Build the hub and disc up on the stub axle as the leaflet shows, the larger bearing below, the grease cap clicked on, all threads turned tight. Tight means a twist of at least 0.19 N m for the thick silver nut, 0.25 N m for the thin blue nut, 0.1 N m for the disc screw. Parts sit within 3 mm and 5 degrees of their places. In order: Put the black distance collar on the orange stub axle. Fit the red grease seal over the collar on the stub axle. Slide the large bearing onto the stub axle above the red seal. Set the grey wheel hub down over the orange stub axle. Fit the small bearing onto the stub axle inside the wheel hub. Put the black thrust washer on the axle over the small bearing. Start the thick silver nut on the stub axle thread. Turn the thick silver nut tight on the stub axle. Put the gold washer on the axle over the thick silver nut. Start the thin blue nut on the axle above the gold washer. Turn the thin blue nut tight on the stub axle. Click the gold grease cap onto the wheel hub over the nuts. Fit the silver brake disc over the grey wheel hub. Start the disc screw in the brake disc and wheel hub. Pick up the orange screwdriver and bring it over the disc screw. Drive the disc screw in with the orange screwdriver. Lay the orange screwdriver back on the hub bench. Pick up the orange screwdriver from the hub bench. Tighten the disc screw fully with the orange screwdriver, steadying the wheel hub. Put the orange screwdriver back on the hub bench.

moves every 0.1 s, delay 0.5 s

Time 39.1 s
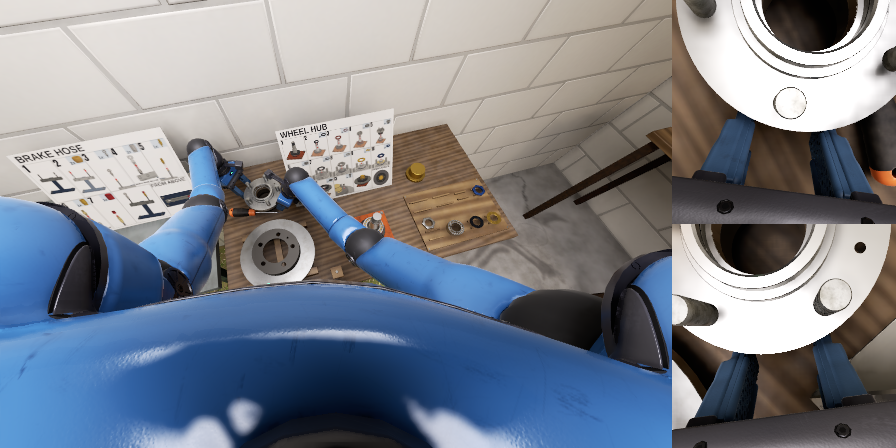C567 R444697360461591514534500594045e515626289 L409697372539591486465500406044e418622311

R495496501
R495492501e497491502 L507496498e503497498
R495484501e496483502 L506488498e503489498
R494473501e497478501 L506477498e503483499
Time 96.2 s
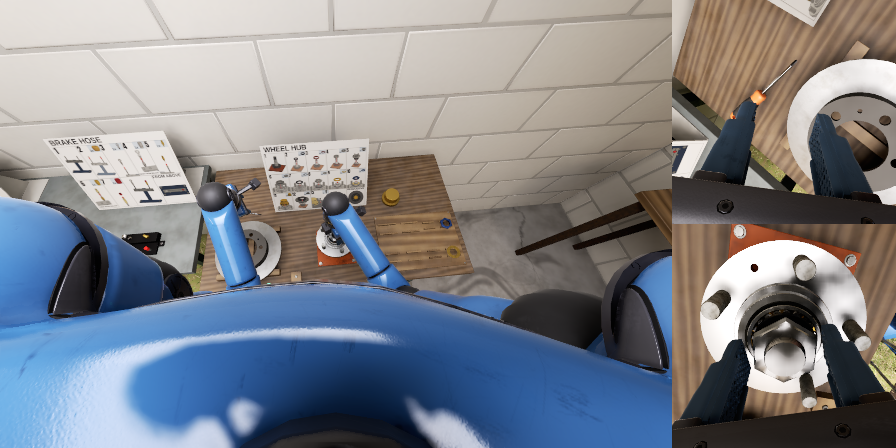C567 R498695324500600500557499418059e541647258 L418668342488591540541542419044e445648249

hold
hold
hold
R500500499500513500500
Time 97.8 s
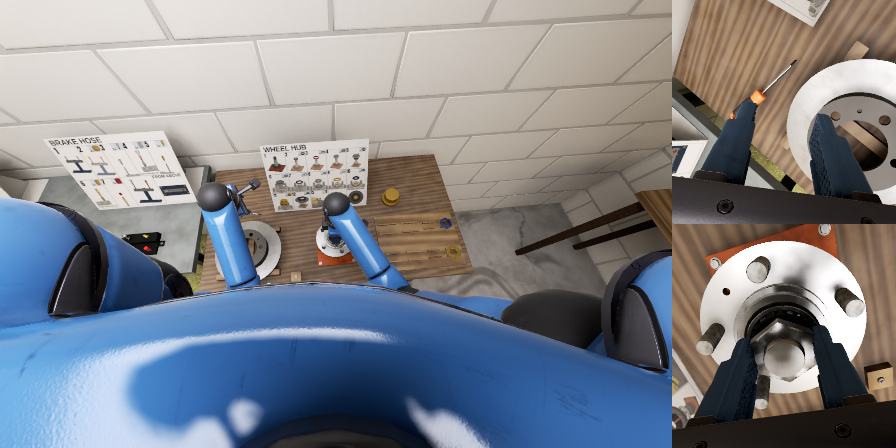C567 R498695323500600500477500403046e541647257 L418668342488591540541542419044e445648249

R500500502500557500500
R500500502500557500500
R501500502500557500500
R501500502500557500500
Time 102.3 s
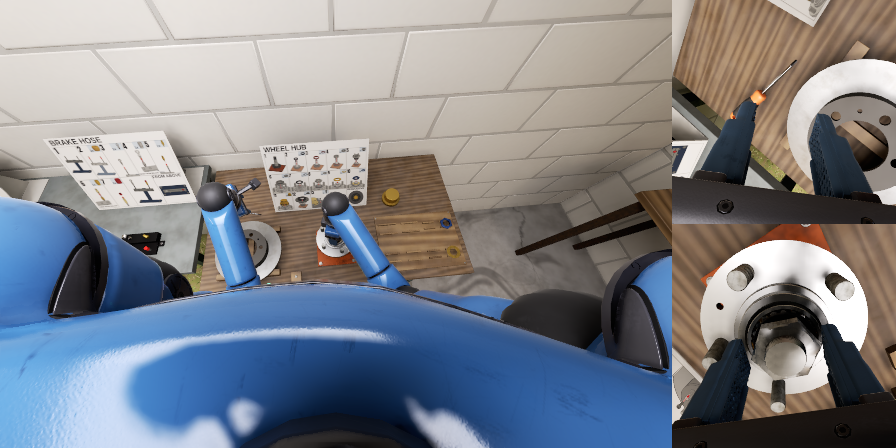C567 R498695324500600499484499401059e541647258 L418668342488591540541542419044e445648249

R500500500500447500478
R500500500500467500500
hold
hold
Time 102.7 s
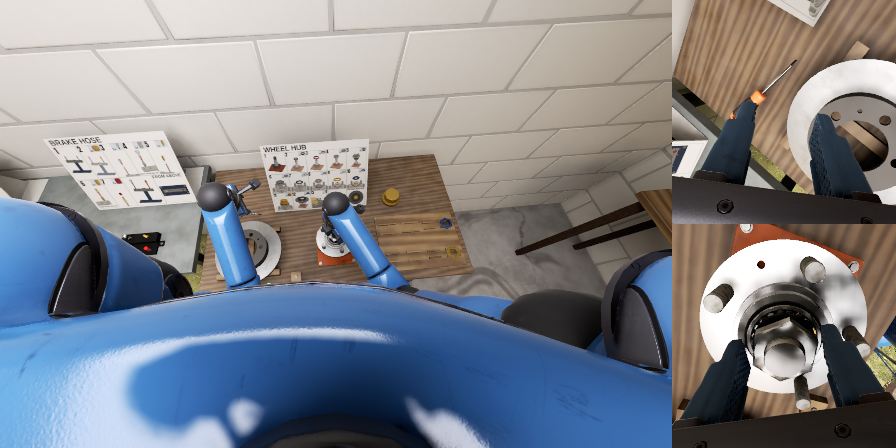C567 R498695324500600499573499432059e541647258 L418668342488591540541542419044e445648249

hold
hold
R501499500500504500500
R501499500500524500500
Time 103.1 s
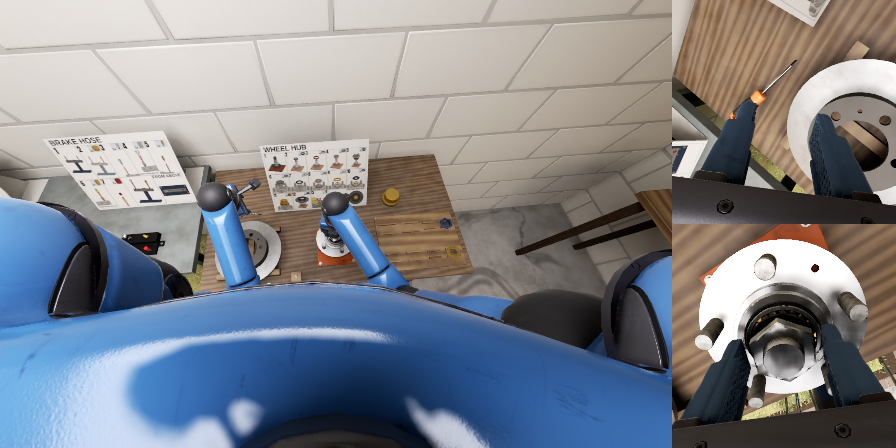C567 R498695324500600499597499476059e541646258 L418668342488591540541541419044e445648249

R500499500500546500500
R500499500501555500500
R500499500501556500500
R500499500500557500500
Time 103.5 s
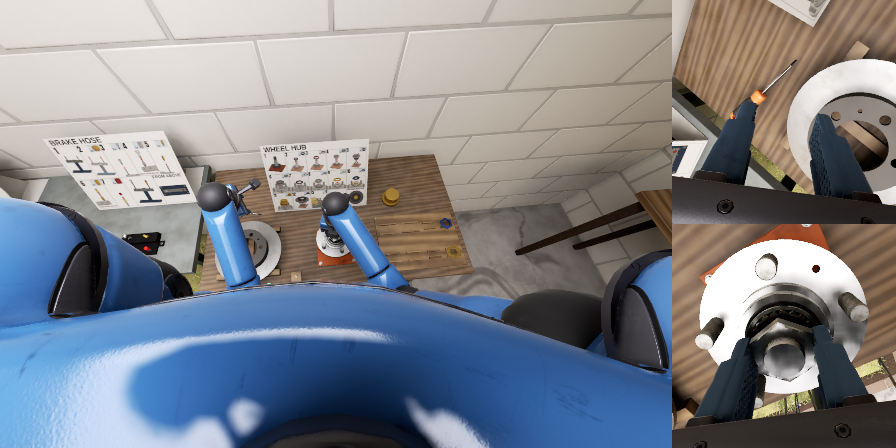C567 R498695324500600499597500476046e541646258 L418668342488591540541541419044e445648248

R500499500500557499500
R500499500501557499500
R500499501500557499500
R500499501500557499500
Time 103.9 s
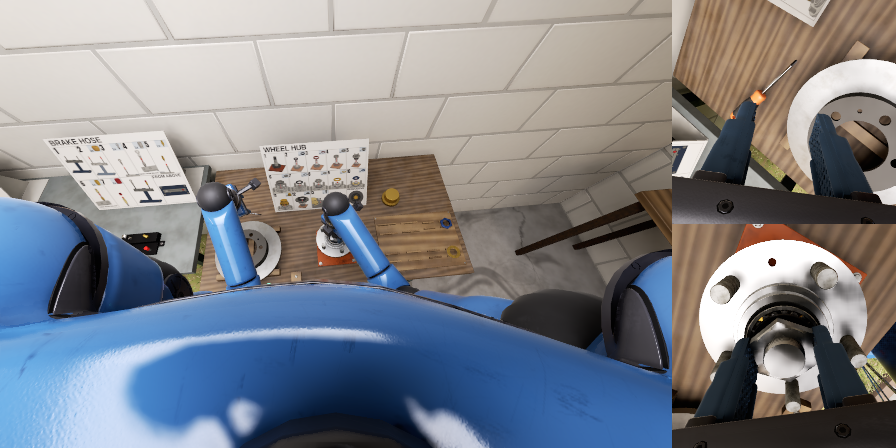C567 R498695323500600499551500414046e541647257 L418668342488591540541542419044e445648248

R500499501500556499500
R500499501500557499500
R500499501500557499500
R500499502500557499500
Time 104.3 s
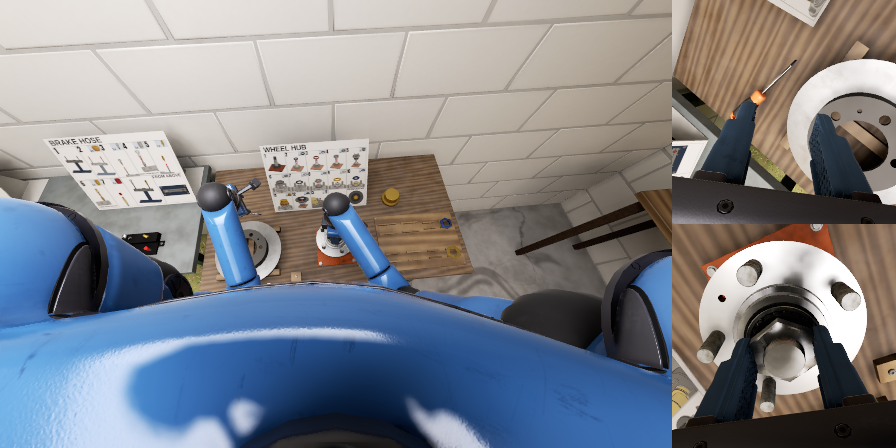C567 R498695323500600500477499403046e541647257 L418668342488591540541542419044e445648249

R500499502500557499500
R501499502500557499500
R501499502500557499500
R501499502499557499500
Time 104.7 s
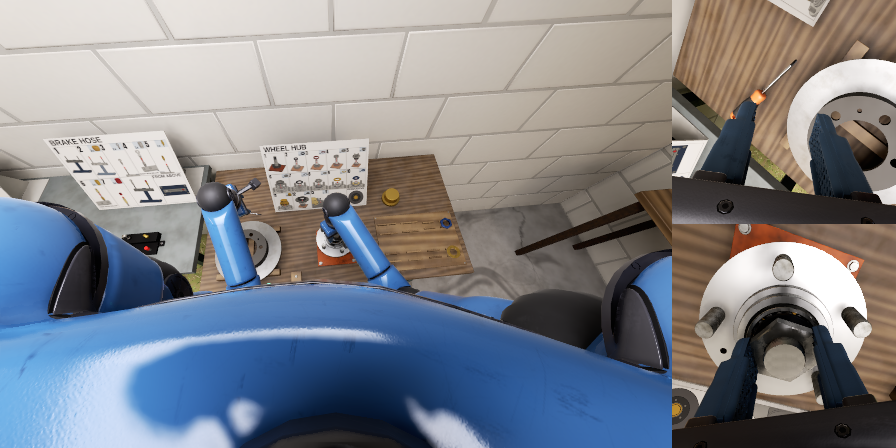C567 R498695323499600500407499464046e541647257 L418668342488591540541542419044e445648249

R501499502499557499500
R501499501500557499500
R502499501500557499500
R502499501500557499500
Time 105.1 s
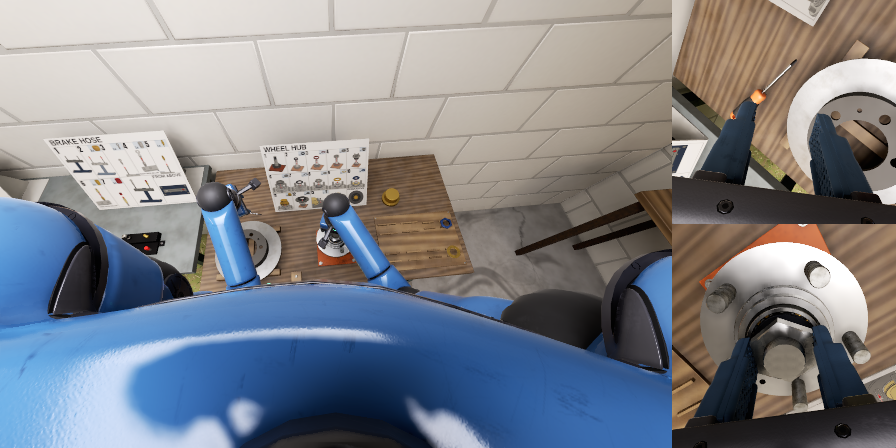C567 R498695323500600500413500549046e542647257 L418668342488591540541542419044e445648249

R502499501499557499500
R502499501499557499500
R502499500499553500500
R502499500499533500500
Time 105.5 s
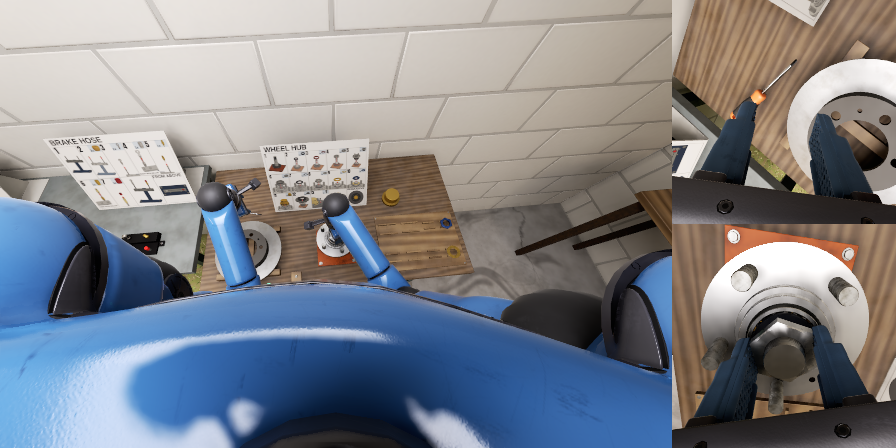C567 R497695323500600500481500598046e542647257 L418668342488591540541541419044e445648249

hold
hold
hold
R502499500499500500513
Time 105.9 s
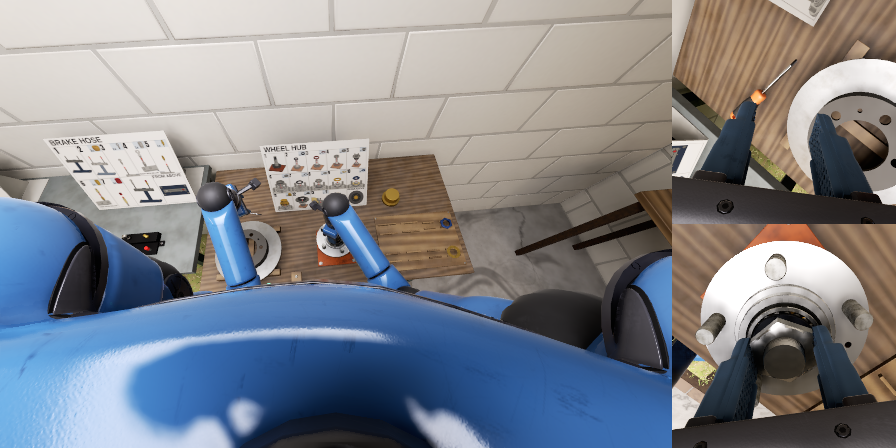C567 R497695324500600500554500584046e542647257 L418668342488591540541542419044e445648249

hold
hold
hold
R500500499500487500500
R499500499500464500500
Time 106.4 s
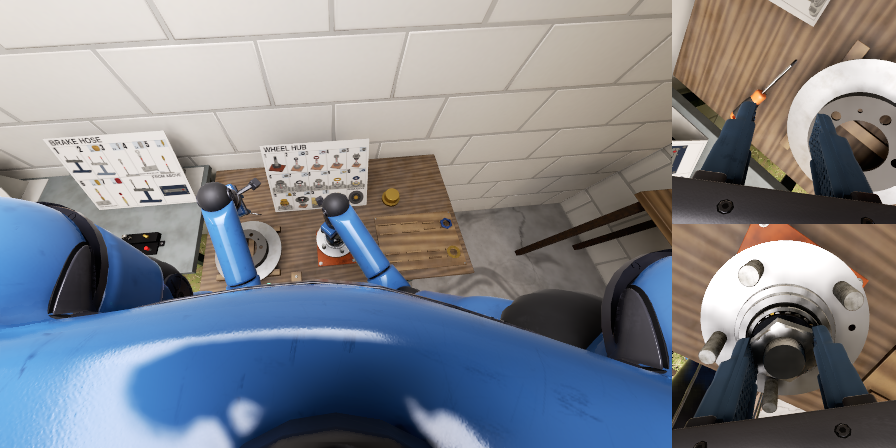C567 R498695324500600500569500573046e542647257 L418668342488591540541541419044e445648249

R499500500500448500500
R500500500500443500500
R501499500500443500500
R501499500500444500500
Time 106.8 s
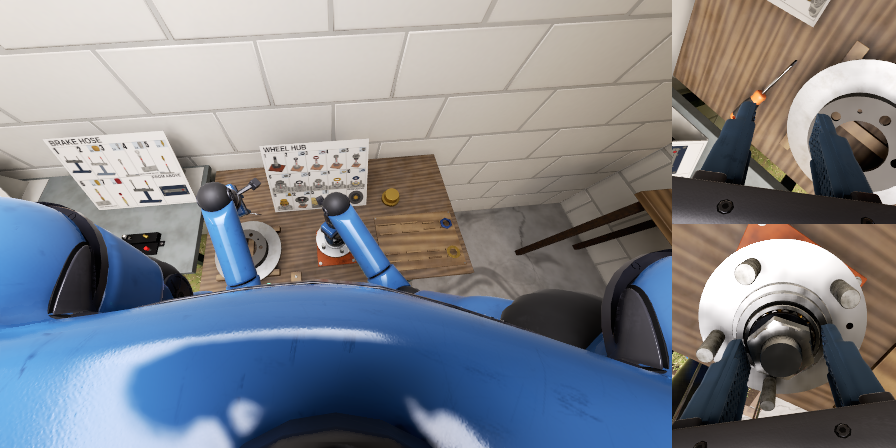C567 R498695324500600500567500574059e541647257 L418668342488591540541542419044e445648248

R500500500500443500500
R500500500500443500500
R500500500500444500500
R500500499500443500500
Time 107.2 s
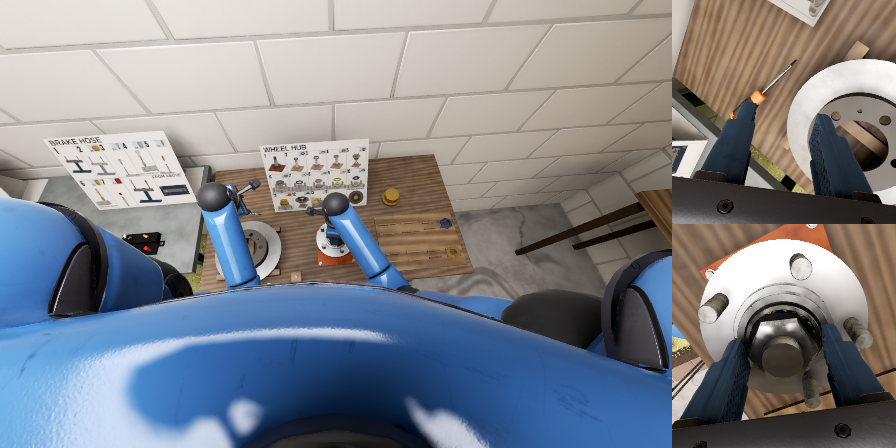C567 R498695324500600500496500600059e541647257 L418668342488591540541541419044e445648249

R500500499500443500500
R500499500499443500500
R500499500499443500500
R500500500500443500500
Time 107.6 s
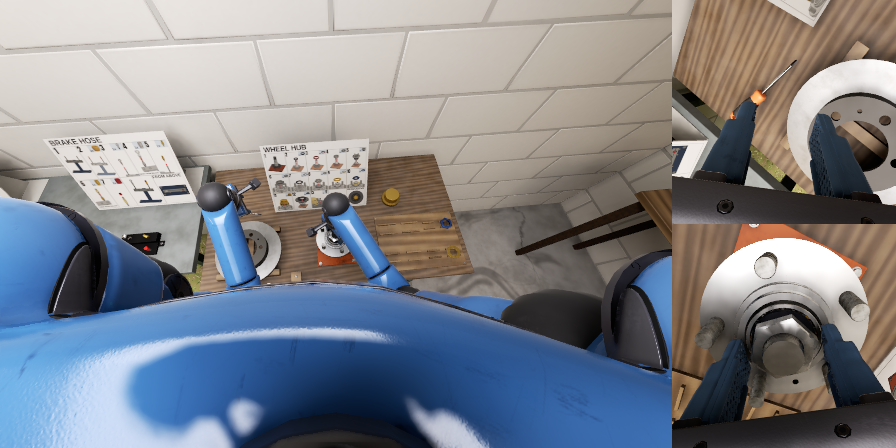C567 R498695324500600500421500561059e541647257 L418668342488591540541542419044e445648248

R500500500500443500500
R500500500500444500500
R500500500500443500500
R500500500500443500500
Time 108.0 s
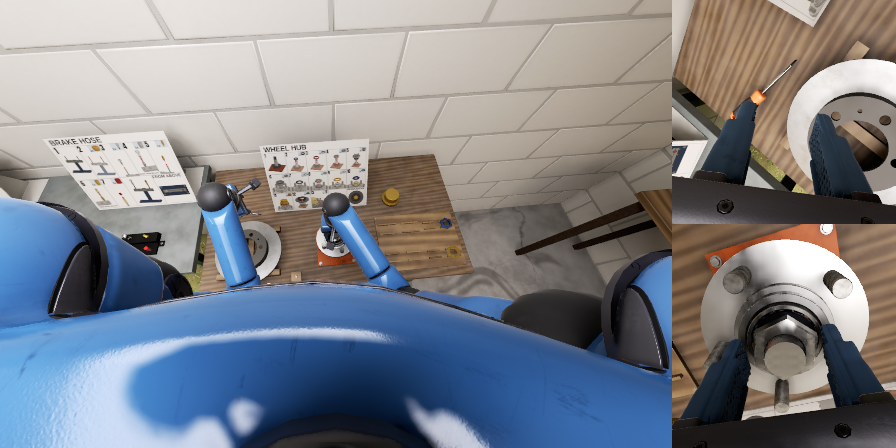C567 R498695324500600499402500479059e541647258 L418668342488591540541542419044e445648249

R500499500500443501500
R500499500500443501500
R500500500500444500500
R500500500500443500500
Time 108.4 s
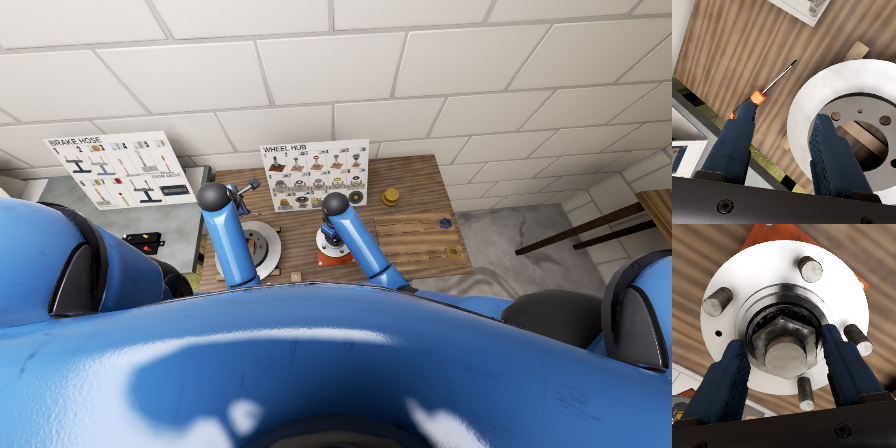C567 R498695324500600500453500411059e541647257 L418668342488591540541542419044e445648249

R500500500500443500500
R500499500500444500500
R500499500500456500478
R500500500500479500500
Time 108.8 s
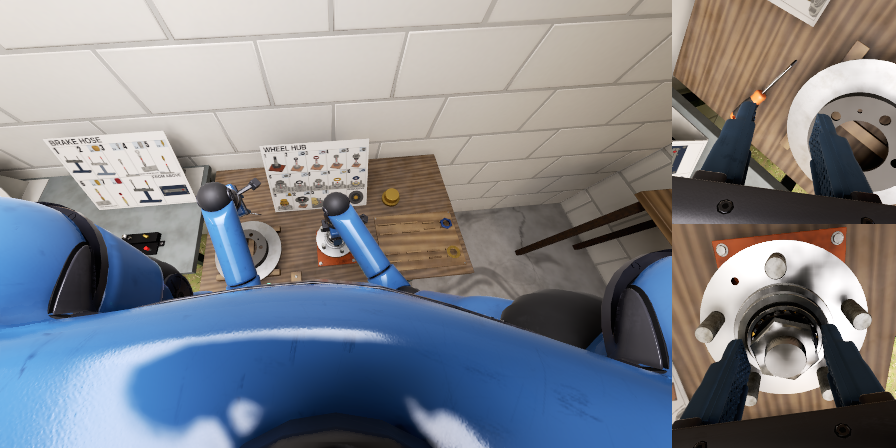C567 R498695324500600500538500407059e541647257 L418668342488591540541542419044e445648249

hold
hold
hold
hold
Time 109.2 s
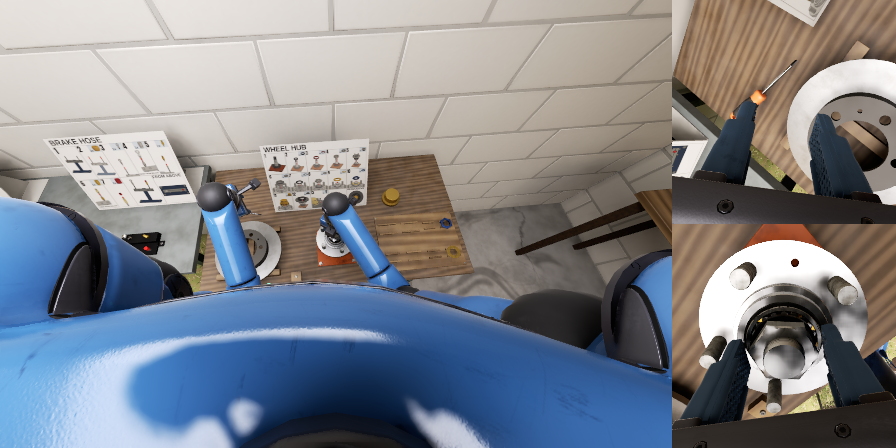C567 R498695324500600499594500467059e541647258 L418668342488591540541542419044e445648248

hold
hold
R500499499500513500500
R500499499500536500500
